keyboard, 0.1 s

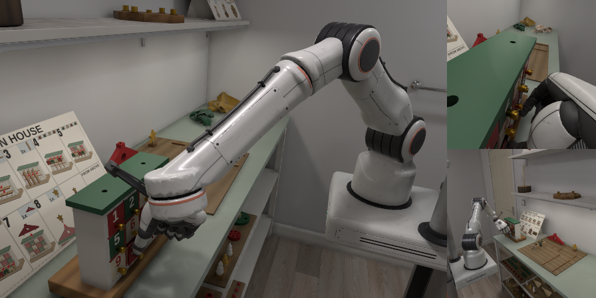R -133 479 626, -42 90 15, 34 0 94, 33, tips 21 29 177, 21 105 178, 9 61 105, -14 57 93, -30 56 84. Base. Camera 1427, 3 38 92, 100 -7 0

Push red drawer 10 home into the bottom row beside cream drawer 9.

> a2 x1
